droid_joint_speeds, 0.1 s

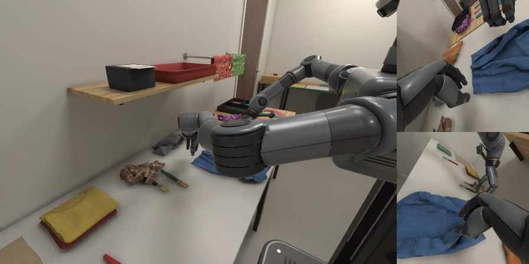R joints 78 80 -103 114 -66 19 147, 456 -101 890, 0 8 -100, 50 86 7, 20, tips 17 29 124, 25 65 124, 6 65 125, -14 65 121. L joints 65 55 -75 97 86 -38 -15, 619 75 876, 8 0 -100, -41 91 -3, 20, tips 17 -29 123, 25 -65 124, 6 -65 124, -14 -66 121. Torso joints 644. Base. Camera 232 672 1317, 47 -77 -43, -85 -53 2

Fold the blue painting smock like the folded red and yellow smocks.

[0.13, -0.23, -0.02, -0.16, -0.03, 0.12, 0.12, 0.66, 0.000, -0.060, 0.000, 0.010, 0.050, 0.000, 0.000, 0.050, 0.000, -0.010, 0.050, 0.000, -0.02, -0.06, -0.02, -0.06, -0.03, 0.02, 0.00, 0.67, 0.000, 0.030, 0.000, 0.010, -0.030, 0.000, 0.000, -0.030, 0.000, -0.010, -0.030, 0.000, 0.000, 0.000, 0.000, 0.00]
